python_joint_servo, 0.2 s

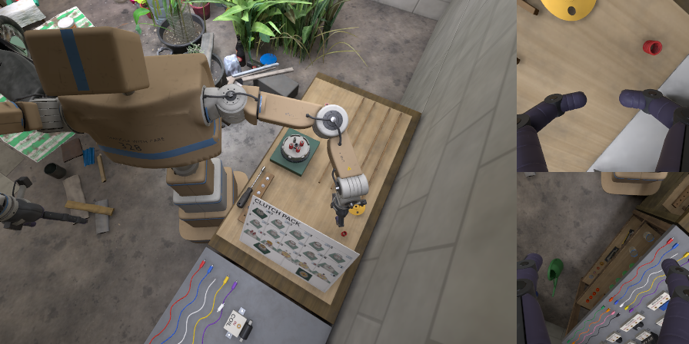R joints 144 27 -112 105 -84 46 71, 340 -228 1274, 0 0 -100, 0 100 0, 126, tips 0 -74 146, 0 74 147. L joints 80 81 -106 72 -63 2 -95, 280 648 937, 3 7 -100, 100 3 4, 31, tips 0 24 130, 0 -24 131. Torso joints 629. Base. Camera 511 361 1961, -39 -2 -92, 5 100 -4
right.servo_j([2.506, 0.472, -1.955, 1.836, -1.457, 0.803, 1.248])
right.gripper.move(0.126)
right.move_thumb(0.000, -0.074, 0.146)
right.move_index(0.000, 0.074, 0.147)
left.servo_j([1.404, 1.409, -1.841, 1.263, -1.098, 0.033, -1.659])
left.gripper.move(0.031)
left.move_thumb(0.000, 0.024, 0.130)
left.move_index(0.000, -0.024, 0.131)
torso.move(0.629)
base.move(0.000, 0.000, 0.000)

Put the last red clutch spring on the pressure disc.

right.servo_j([2.506, 0.471, -1.955, 1.834, -1.458, 0.803, 1.247])
left.servo_j([1.368, 1.312, -1.872, 1.117, -1.027, 0.070, -1.830])
